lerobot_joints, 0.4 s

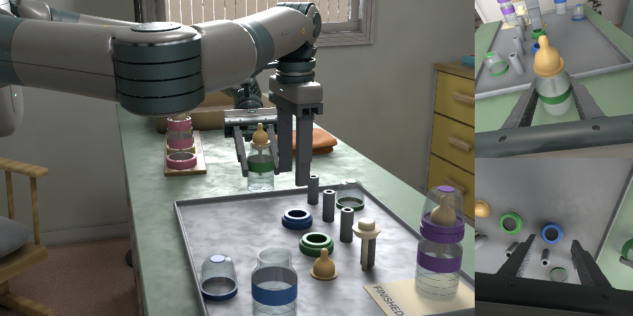R joints 87 54 -83 100 88 -94 -136, 609 -352 107, 0 0 -100, -3 100 0, 67. L joints 79 18 -100 83 138 -33 110, 609 -164 51, -13 -86 -50, -99 15 0, 57. Torso joints 615. Base. Camera 259 -1221 442, 26 91 -31, 96 -28 -2
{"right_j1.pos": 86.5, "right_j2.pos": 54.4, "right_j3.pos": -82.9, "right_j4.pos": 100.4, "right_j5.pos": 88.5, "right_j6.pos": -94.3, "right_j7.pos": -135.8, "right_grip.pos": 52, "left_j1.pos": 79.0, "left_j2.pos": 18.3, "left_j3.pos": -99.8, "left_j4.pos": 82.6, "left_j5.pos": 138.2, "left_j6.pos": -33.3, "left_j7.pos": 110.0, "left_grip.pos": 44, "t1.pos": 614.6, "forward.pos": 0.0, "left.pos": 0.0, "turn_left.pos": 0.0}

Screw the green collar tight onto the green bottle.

{"right_j1.pos": 83.8, "right_j2.pos": 61.5, "right_j3.pos": -86.9, "right_j4.pos": 94.3, "right_j5.pos": 86.5, "right_j6.pos": -87.8, "right_j7.pos": -153.2, "right_grip.pos": 52, "left_j1.pos": 79.5, "left_j2.pos": 18.2, "left_j3.pos": -100.6, "left_j4.pos": 82.6, "left_j5.pos": 139.5, "left_j6.pos": -33.0, "left_j7.pos": 109.2, "left_grip.pos": 39, "t1.pos": 614.7, "forward.pos": 0.0, "left.pos": 0.0, "turn_left.pos": 0.0}
